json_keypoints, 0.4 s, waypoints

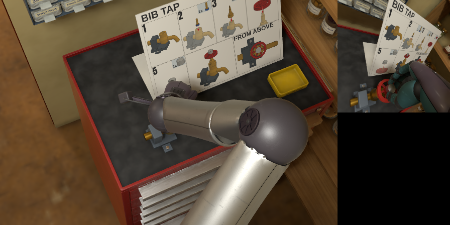R 539 -124 154, 0 0 -100, 88 -47 0, 13, tips 15 31 124, 23 60 125, 6 58 125, -10 43 56, -22 41 51. Base. Camera 1 30 1300, 42 -11 -90, -19 -98 4
{"arm": {"points": [539.3, -123.3, 274.0, 524.4, -116.2, 154.1, 553.2, -131.6, 154.0], "thumb": [14.6, 31.3, 124.1], "index": [23.3, 59.7, 125.0], "middle": [5.9, 58.3, 124.6], "ring": [-10.0, 42.9, 55.9], "little": [-21.8, 41.4, 51.1]}, "base": [0.0, 0.0, 0.000]}

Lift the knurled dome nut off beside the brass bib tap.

{"arm": {"points": [539.1, -123.9, 274.4, 530.5, -127.7, 154.3, 548.6, -119.3, 154.4], "thumb": [18.2, 52.1, 116.9], "index": [22.3, 49.7, 121.8], "middle": [5.8, 50.6, 121.0], "ring": [-10.1, 43.2, 55.6], "little": [-21.4, 41.5, 51.3]}, "base": [0.0, 0.3, 0.000]}
